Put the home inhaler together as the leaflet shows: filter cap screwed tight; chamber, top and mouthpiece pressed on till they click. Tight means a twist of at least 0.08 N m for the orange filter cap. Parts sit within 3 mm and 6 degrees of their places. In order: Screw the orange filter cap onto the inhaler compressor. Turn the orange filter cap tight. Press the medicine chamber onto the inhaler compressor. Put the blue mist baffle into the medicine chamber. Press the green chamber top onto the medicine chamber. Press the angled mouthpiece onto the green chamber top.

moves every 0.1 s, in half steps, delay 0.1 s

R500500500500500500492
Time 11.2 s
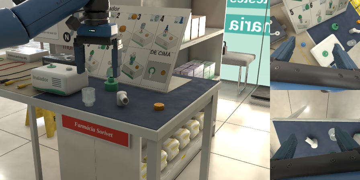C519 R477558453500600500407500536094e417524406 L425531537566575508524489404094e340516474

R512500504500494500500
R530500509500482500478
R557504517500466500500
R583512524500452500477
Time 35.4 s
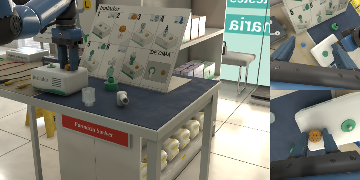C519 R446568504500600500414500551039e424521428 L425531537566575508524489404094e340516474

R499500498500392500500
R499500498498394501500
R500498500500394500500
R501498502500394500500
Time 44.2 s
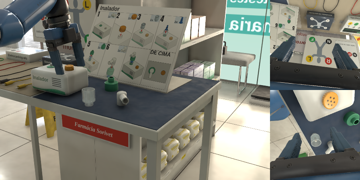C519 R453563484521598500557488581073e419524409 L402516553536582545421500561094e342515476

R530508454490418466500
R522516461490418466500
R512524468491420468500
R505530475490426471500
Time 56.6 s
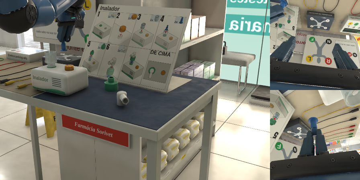C519 R434546539465582545422501438011e430517441 L402516554536582545421500561094e342515476

R483468413499552503500
R474502407498540501500
R476516427500526500500
R484514453500514500500
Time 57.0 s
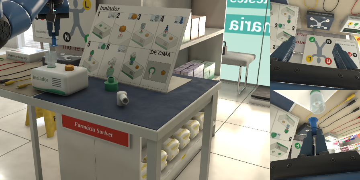C519 R430541520483582555405500470011e422523419 L402516554536582545421500561094e342515476

R493508478500506500500
hold
hold
R498500501
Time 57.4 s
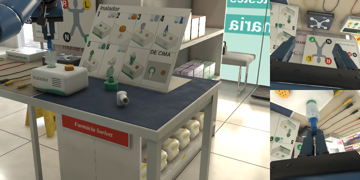C519 R429543516485582555404500474011e419524411 L402516554536582545421500561094e342515476

R497502499
R499512498
R500522500
R500526500
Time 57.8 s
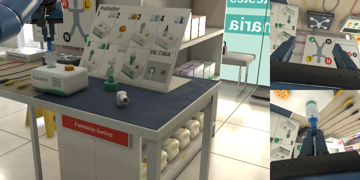C519 R429545516485582556404500474011e419524411 L402516554536582545421500561094e342515476

R500526500
R500524500
R500522500
R499520498
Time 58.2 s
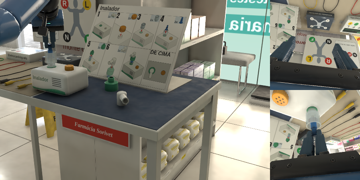C519 R429551516485582555404500474011e419524409 L402516554536582545421500561094e342515476

R499516498
R500508500
hold
hold
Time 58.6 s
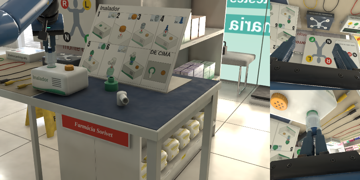C519 R429553516485582556404500474011e418524408 L402516553536582545421500561094e342515476

R500502500500500500514
hold
hold
hold
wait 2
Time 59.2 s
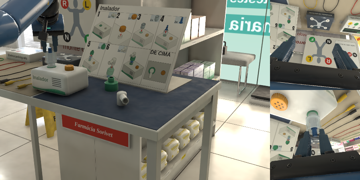C519 R429553516485582556404500474024e418524408 L402516554536582545421500561094e342515476

R501496497500500500503
R503480486
R513466477500504500540
R540472473497514499540
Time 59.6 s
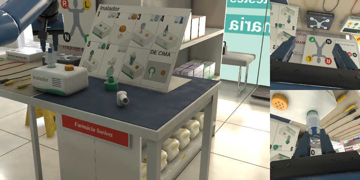C519 R429552515485582556404500474027e418524407 L402516554536582545421500561094e342515476

R569486474497522499539
R595500473498522501500
R614510470500520500500
R620514468500520500500
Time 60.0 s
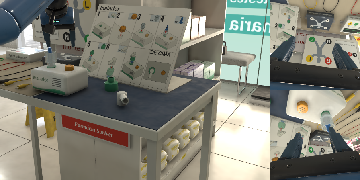C519 R443548509492582556401500487067e418524406 L402516554536582545421500561094e342515476

R619518469500520500500
R615532472501522497500
R604552479501522497500
R570580494501520497500
